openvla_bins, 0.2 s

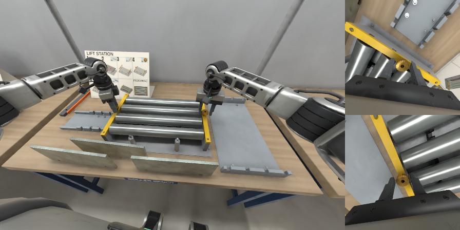R 162 -15 568, 1 69 72, -97 -16 17, 41. L -295 -40 593, 0 70 72, -30 -69 66, 41. Base. Head 11 46. Camera 502, 0 -70 -72

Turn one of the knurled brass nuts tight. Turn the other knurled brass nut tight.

128 128 128 128 125 125 96 128 128 128 128 125 125 96 128 128 128 128 128
